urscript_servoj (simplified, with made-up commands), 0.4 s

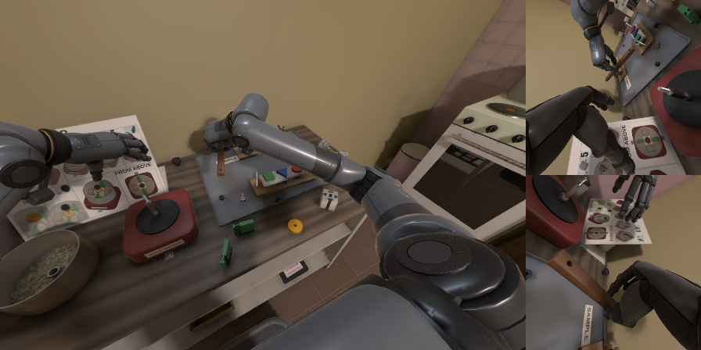R joints 43 49 -33 113 51 -64 -14, 645 -109 141, 46 -11 -88, 44 89 12, 7, tips 16 29 123, 25 60 125, 6 44 64, -13 42 57. L joints 39 60 -21 123 67 -67 -25, 600 157 196, 51 10 -86, -31 95 -8, 96, tips 17 13 122, 29 -106 123, 6 -107 125, -18 -107 121. Torso joints 589. Base. Camera 125 -34 507, 65 -29 -70, -41 -91 0
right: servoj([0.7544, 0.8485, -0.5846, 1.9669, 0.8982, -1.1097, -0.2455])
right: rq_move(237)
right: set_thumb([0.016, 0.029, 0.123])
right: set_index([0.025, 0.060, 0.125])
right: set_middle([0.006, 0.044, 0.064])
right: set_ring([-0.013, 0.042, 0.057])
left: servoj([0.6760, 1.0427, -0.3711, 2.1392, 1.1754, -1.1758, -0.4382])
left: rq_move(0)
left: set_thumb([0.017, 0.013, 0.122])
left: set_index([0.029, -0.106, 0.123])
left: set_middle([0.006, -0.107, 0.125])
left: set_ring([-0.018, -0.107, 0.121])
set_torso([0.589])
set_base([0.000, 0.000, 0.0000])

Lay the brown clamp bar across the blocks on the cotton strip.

right: servoj([0.6612, 0.9065, -0.5521, 2.1173, 0.6605, -1.2578, 0.0818])
right: rq_move(255)
right: set_thumb([0.019, 0.041, 0.120])
right: set_index([0.024, 0.048, 0.121])
right: set_ring([-0.013, 0.041, 0.057])
left: servoj([0.6762, 1.0428, -0.3714, 2.1397, 1.1744, -1.1761, -0.4375])
left: set_index([0.029, -0.106, 0.124])
set_base([0.000, 0.000, -0.0003])
